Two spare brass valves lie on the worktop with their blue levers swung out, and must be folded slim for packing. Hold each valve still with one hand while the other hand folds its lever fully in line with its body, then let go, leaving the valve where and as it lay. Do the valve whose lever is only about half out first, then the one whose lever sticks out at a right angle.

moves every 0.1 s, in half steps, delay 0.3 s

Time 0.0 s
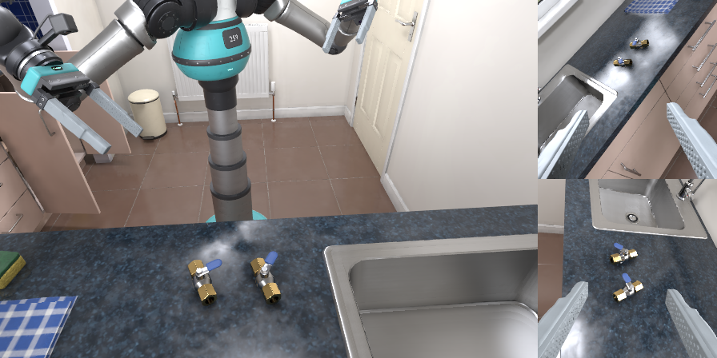C538 R442565356572564471483476404080e381572420 L542555441462551423429537560080e555574531

hold
R500504500 L500504500
R500514500e500514500 L500514500e500514500
R500530500e500530498 L500528500e500530500
R500542500e500542500 L500542500e500542500
R500550500e501546504 L500550500e496548503
R500550500e501546504 L500550500e497546505
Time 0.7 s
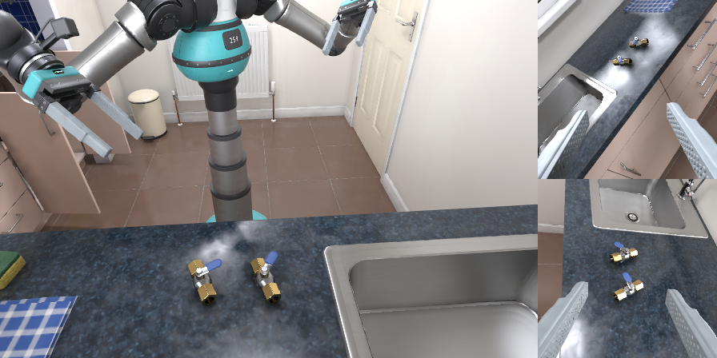C538 R442567356572564471483476404080e381573421 L542558441462551423429537560080e555575531

R500544500e500542502 L500544500e498542502
R500540500e500540500 L500540500e500540500
R500538500e500540500 L500540500e500540500
R500538500e500540500 L500538500e500540500
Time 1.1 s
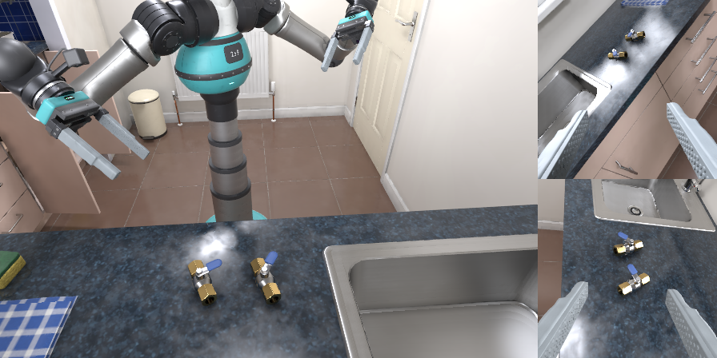C538 R442578356572564471483476404080e381583421 L542568441462551423429537560080e555585532

R500538500e500538498 L500538500e502538500
R500542500e500540500 L500542500e500540500
R500540500e500540500 L500540500e500540500
R500538500e500540500 L500538500e500540500
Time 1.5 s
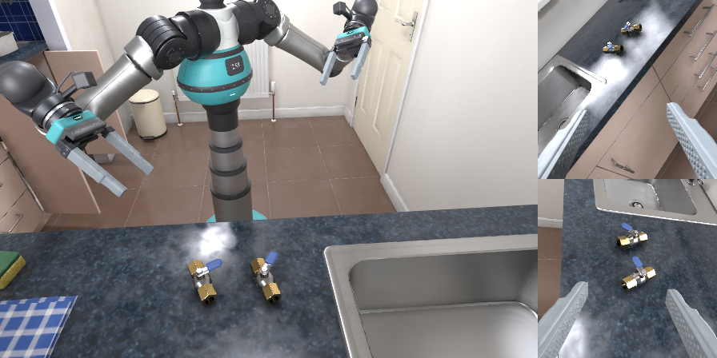C538 R442586356572564471483476404080e381591421 L542577441462551423429537560080e554594532

R500534500e499536496 L500534500e502538498
R500524500e499532494 L500526500e505532495
R500512500 Le505516495
L500502500
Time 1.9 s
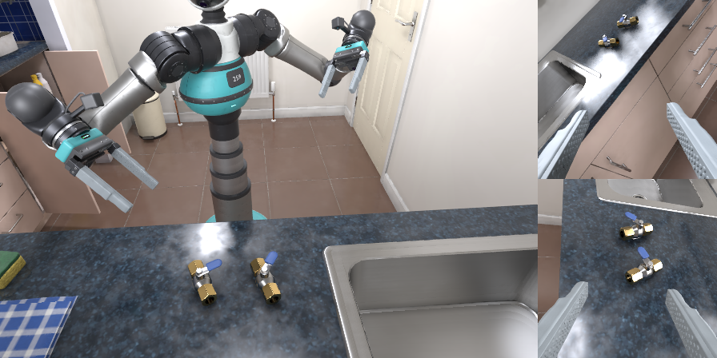C538 R442594356572564471483476404080e381600421 L542585441462551423429537560080e555603532

R500500500
hold
hold
R508504499500504500468
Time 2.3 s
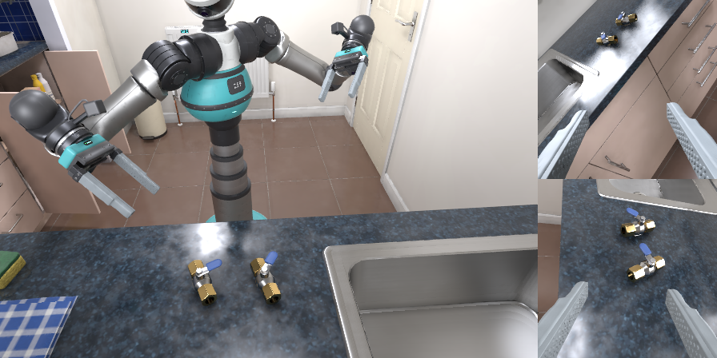C538 R442597356572563471483476404080e381604420 L542588441462551423429537560080e555607531

R518508498502510498500
R534516495503518495500
R546522494503526494500
R555526490503532494500
R559526490505534491500
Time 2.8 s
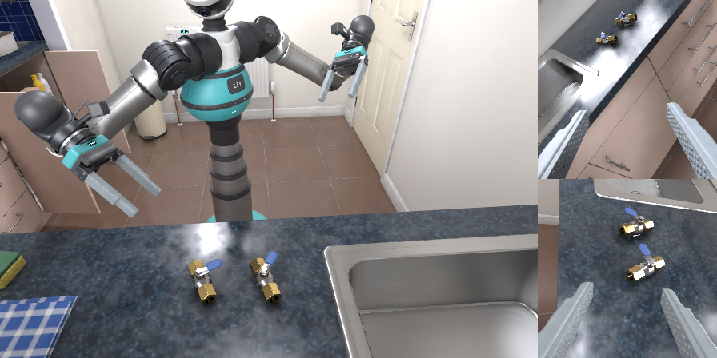C538 R444598355571563469479477405065e381605421 L542588441462551423429537560080e555607531

R550522493503528492500
R534516495503520494500
R526512496501516496500
R524514495502516498500e549548491
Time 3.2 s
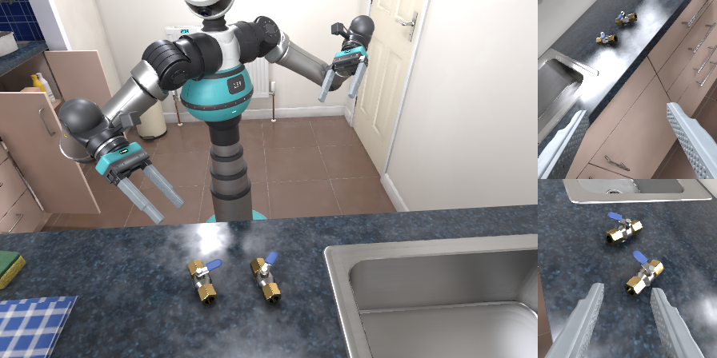C538 R455603353566561456458481411048e382608422 L542588441462552423429537560080e555607531

R534516495501520496500e609594487
R548518493503524494500e654606491
R555520492503528494500e664586502
R559522492505532493500e659564514
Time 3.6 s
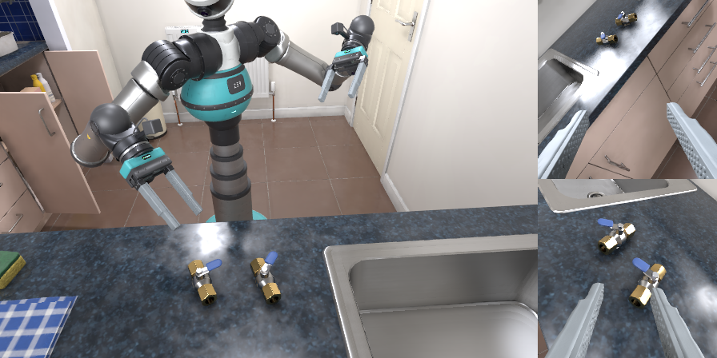C538 R461606352561560449446484417048e387613421 L542588441462552423429537560080e555607531

R559526492505536491500e651546530
R559528490505538491500e643532545
R557528492505538491500e635518554
R553526493503534494500e623504558
